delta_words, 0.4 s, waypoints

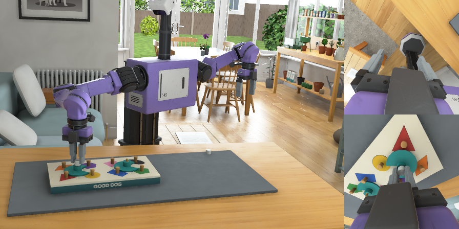R -308 566 1409, 0 100 0, -98 0 18, 20. L 384 429 2042, 0 100 0, -73 0 -68, 94. Base. Camera 658, 1 26 96, 100 -5 0

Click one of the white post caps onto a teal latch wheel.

R up 3 tipaway 0 open 13 L right 0 tipaway 0 B500500499
